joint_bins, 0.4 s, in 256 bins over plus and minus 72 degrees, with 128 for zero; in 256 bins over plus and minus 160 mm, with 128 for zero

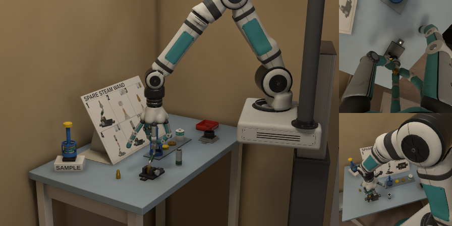R joints -19 22 121 0 37 -120, 481 147 124, 0 0 -100, -76 65 0, 13, tips 0 -14 132, 94 -30 143, 9 13 132, -8 12 132, -94 -30 143. Torso joints 698. Base. Camera 10 1860 814, 22 -93 -31, -97 -24 1

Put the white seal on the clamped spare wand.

128 129 128 128 127 128 0 128 128 128 128 128 128 128 128 128 128 128 128 128 128 128 128 128 128 128
